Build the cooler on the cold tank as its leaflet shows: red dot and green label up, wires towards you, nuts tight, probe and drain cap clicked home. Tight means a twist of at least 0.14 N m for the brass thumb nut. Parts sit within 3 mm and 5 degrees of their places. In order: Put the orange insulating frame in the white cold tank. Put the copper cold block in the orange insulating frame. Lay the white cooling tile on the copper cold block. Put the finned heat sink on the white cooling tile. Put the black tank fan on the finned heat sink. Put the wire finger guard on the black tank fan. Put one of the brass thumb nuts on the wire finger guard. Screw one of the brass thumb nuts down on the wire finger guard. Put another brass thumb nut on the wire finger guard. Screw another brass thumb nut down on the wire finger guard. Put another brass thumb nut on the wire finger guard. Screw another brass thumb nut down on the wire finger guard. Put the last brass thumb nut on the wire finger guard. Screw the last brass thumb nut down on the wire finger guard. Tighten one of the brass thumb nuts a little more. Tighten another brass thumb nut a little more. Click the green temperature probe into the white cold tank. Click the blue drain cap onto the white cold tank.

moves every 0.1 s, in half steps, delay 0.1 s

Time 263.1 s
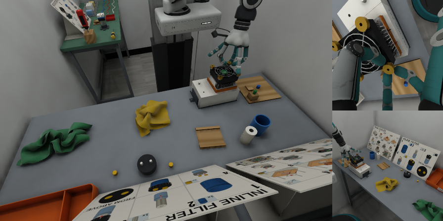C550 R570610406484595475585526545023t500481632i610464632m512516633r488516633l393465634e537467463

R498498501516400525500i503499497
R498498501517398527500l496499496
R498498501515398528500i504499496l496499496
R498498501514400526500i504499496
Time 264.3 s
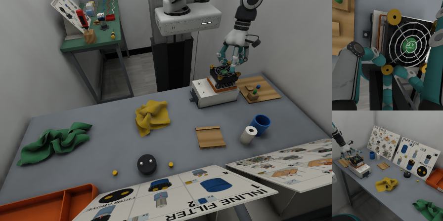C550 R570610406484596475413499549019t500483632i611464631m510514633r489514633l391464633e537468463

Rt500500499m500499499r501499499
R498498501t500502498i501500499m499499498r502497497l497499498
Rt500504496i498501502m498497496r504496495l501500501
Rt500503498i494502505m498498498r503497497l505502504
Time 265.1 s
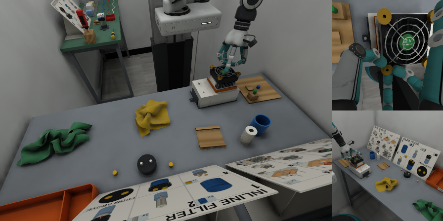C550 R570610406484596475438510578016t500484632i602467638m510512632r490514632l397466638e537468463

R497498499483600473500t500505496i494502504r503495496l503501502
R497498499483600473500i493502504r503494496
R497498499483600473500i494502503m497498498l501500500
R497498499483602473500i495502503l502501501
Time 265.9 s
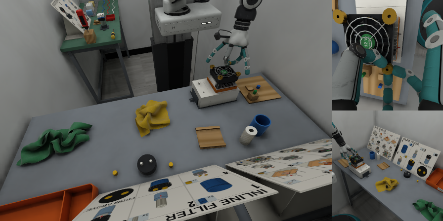C550 R570610406484595475576528559015t500485631i590471645m510512631r491514632l405469643e537467463

R499500498485600472500r502494496
R498500497485602472500m496499499l503501501
R496500498484602475500l502500501
R496498498484600475500
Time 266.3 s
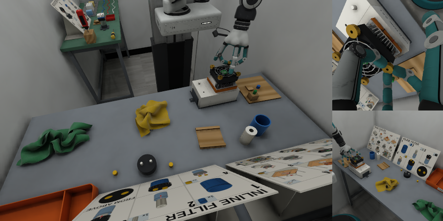C550 R570610406484595475598513488015t500485631i589471645m510512631r491513632l409471644e537467463

R496498498485600472500
R496500498485600472500
R496500498485600472500
R498500497484602475500
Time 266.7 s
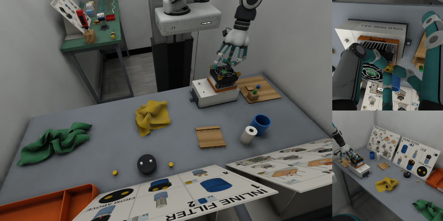C550 R570610406485596475565490424015t500485630i589471645m510513632r490512632l410471645e537467463

R498500497484602475500
R498500497485600472500
R497498499485600472500
R497498499483600473500
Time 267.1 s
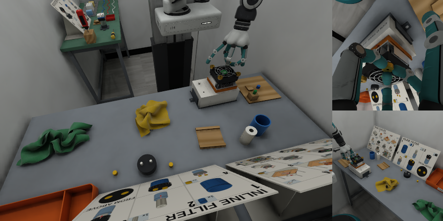C550 R570610406485596475493474404014t500485630i589471645m510513632r490511631l410471645e537467463

R496500498483600473500t500504499m495497497r504497497
R496500498483600473500
R496500498485602472500
R496500498485602472500
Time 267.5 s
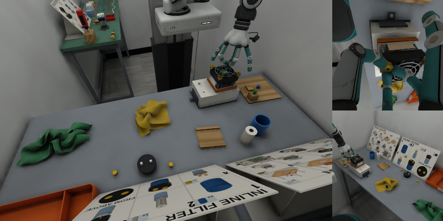C550 R571610406485596475426472439014t500485630i589471645m509513632r491512631l410471645e537467463

R496500498484600475500
R496502498484600475500
R496502498487574480500t500502499m499499499r502499499
Rt500500499m501500500r500500501
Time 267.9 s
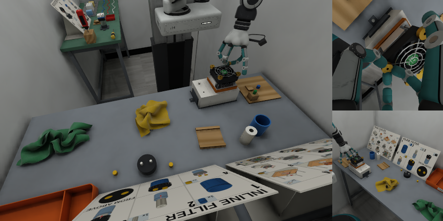C550 R571610406485595474401484502014t500485631i589471645m509513632r491512631l410471645e537467463

R496500498503480505500t500500499m501501500
R497500499512434519500t500499499r500501500
R497500499516408525500m501501500r500501500
R497502499517398527500t500498500m501502500r500502499
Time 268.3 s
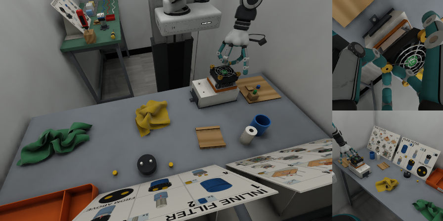C550 R571610406484595475409476466017t500483631i589471645m510514632r489513632l410471645e537467463

R497500499517398527500r500502499
R497500502514400526500
R497498502516400525500
R497498502517398527500
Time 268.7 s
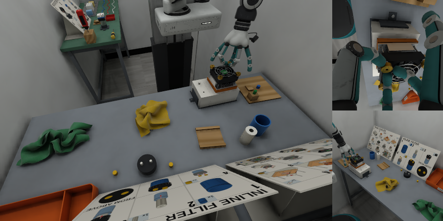C550 R570610406485596475463471412021t500481631i589471645m510515632r489514631l410471645e537468463

R497498499515398528500
R498498501514400526500
R498498501516400525500
R498498501517400527500i504499498m501501500r500500501l496499498
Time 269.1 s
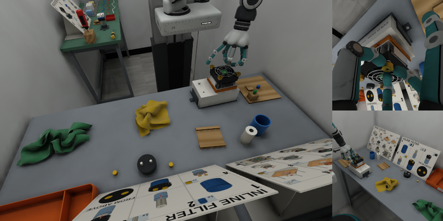C550 R571610406485595475538482409021t500481631i589471645m510515632r489514631l410471645e537467463

R497498499517400527500t500500501i513496493r500501501l488496493
R498500501516400525500i513496492l487496492
R497500502514400526500t500499501i513496491l487496492
R497498502514400526500i511497492r499501501l490497492
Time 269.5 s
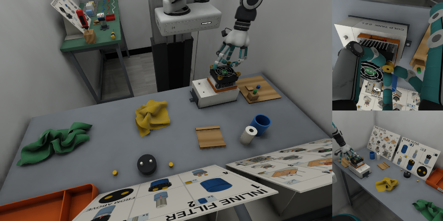C550 R570610406485596475591504459022t500481632i602467638m511516632r489515632l397467637e537468463

R498498501515400528500i509497492l491497493
R498498501517400527500i506498495l494498494
R498498501517400527500l496499496
R497498499516400525500i504499496
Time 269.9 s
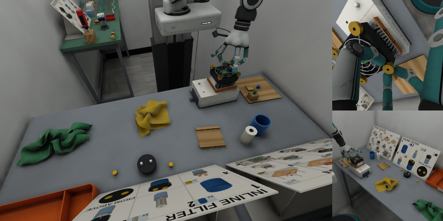C550 R570610406484596475592523531023t500480632i610464632m511516632r488516633l389464630e537468463

R498498501514398526500i503499497
R497498502514398526500l499500500
R497498502516400525500l500500501
R496498500517400527500l500499500
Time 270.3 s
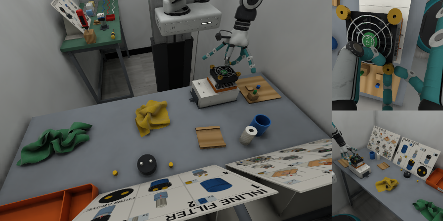C550 R570610406485596475540529587023t500480632i611464631m511516632r488516633l387464629e537467463

R498498501515400528500
R498500501514400526500
R498498501516400525500l498500498
R497498502516400525500l497500498
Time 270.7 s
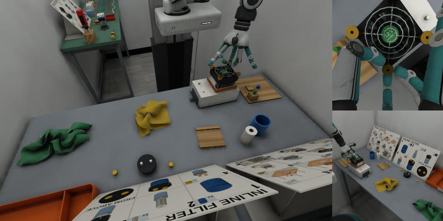C550 R570610406484596475465519592024t500480632i611464631m511516632r488516633l391464632e537468463

R498498501516400525500
R498498501514400526500l497499497
R497498499510430520500t500504501m498497500r503497500
R497498502505470508500m497496500r503496500
